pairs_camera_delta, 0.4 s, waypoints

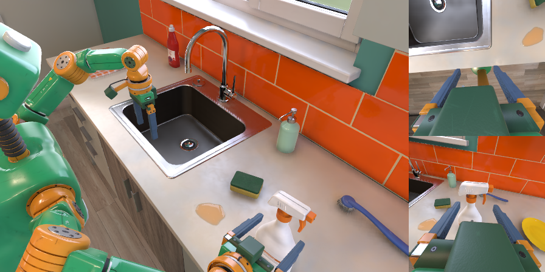R 141 188 557, 65 -18 74, 73 43 -53, 80. L -176 -26 880, 0 76 65, 60 52 -61, 80. Camera 744, -1 -76 -65

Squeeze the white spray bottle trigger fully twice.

R: position x=+34 y=-8 z=+47 rotation rx=-2.5 ry=-1.7 rz=+1.3 | L: position x=+2 y=+0 z=+2 rotation rx=-0.1 ry=+0.0 rz=+0.0
